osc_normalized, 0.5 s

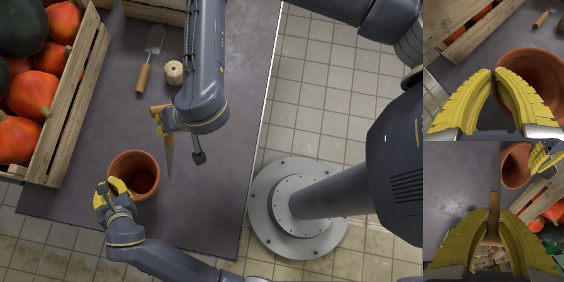R 562 -144 1031, 36 -15 -92, 91 27 32, 21. L 758 -24 855, 39 -66 -64, -86 -51 -1, 5. Camera 464 106 1808, -1 -26 -97, -100 2 0

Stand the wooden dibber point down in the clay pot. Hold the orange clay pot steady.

[0.529, 0.144, 0.088, -0.420, -0.169, 0.142, 0.82, 0.000, 0.000, 0.000, 0.000, 0.000, 0.000, 0.94]
